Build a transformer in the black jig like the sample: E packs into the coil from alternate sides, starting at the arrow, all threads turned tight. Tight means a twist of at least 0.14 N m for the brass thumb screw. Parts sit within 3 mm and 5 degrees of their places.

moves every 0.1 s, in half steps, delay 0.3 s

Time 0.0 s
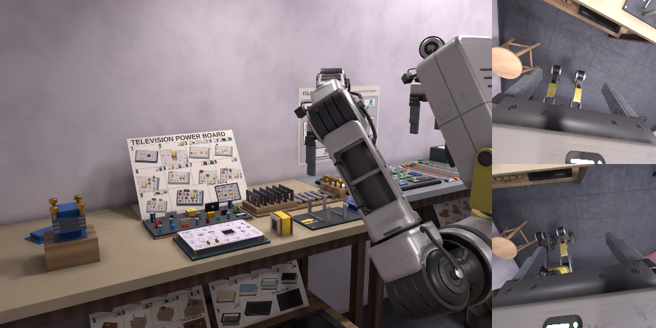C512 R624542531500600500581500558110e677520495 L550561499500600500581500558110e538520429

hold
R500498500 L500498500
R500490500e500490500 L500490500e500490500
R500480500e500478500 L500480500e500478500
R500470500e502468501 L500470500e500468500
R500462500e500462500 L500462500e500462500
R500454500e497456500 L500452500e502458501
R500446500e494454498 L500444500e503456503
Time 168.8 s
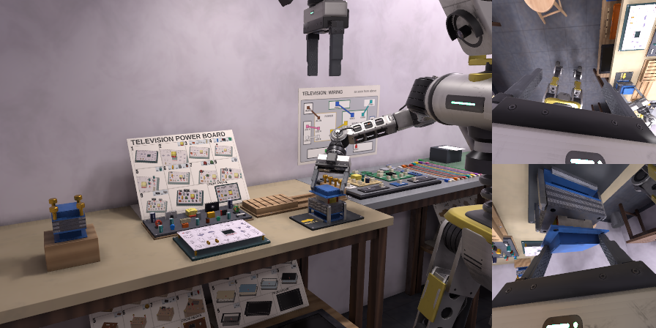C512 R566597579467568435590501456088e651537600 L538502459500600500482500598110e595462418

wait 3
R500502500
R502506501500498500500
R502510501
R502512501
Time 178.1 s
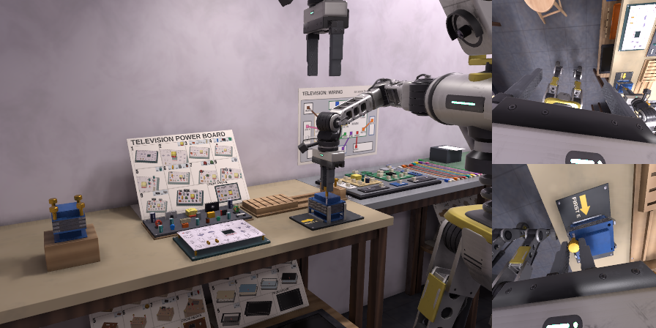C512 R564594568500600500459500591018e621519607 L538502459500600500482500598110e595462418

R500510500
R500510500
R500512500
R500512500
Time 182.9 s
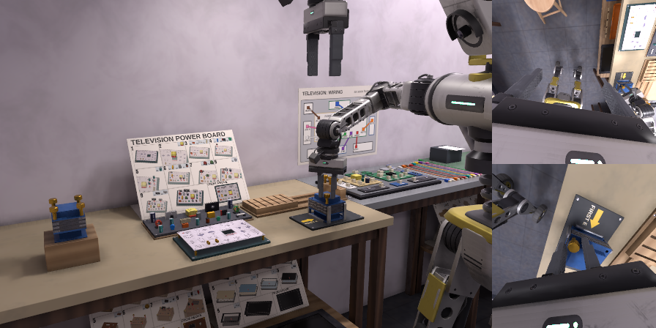C512 R564600568500600500407500536028e620522607 L538502459500600500482500598110e595462418

R500500500500376500500e501502498
R500500500500376500500
R500500500500378500500
R500502500500378500500
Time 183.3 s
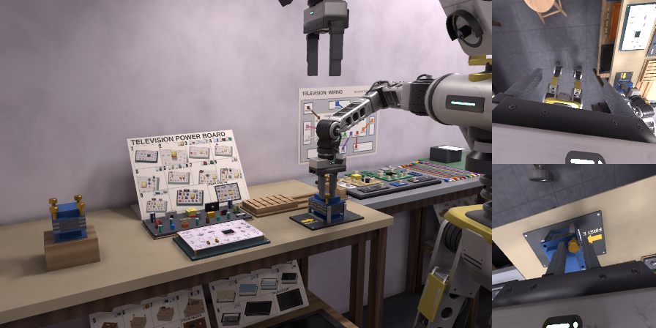C512 R564600568500600500414500449028e620521607 L538502459500600500482500598110e595462418

R500500500500376500500
R500500500500376500500e503500500
R500500500500376500500
R500500500500376500500
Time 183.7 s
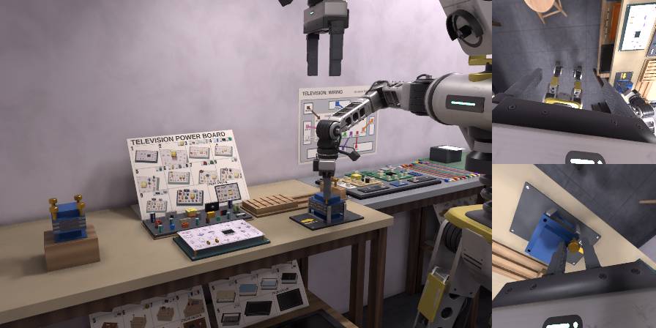C512 R564600568500600500485500401028e619521607 L538502459500600500482500598110e595462418

R501500498500376500500
R500500500500376500500e504502498
R500500500500378500500
R500500500500378500500
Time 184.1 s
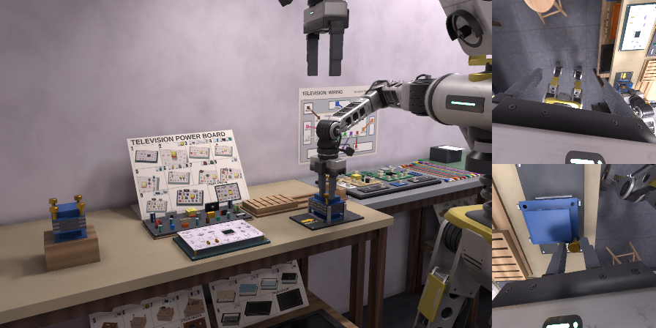C512 R564600568500600500569500427028e619520607 L538502459500600500482500598110e595462418

R500500500500376500500
R500500500500376500500
R500500500500376500500e501500498
R500500500501376498500
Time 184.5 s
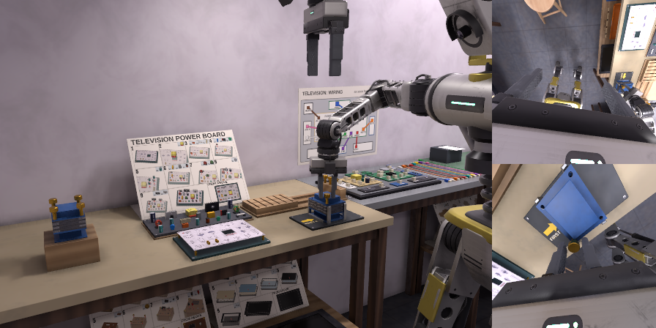C512 R564600568500600500600500508028e619520607 L538502459500600500482500598110e595462418

R500500500501376498500
R500500500500376500500
R500500500500378500500e501502498
R500500500500378500500
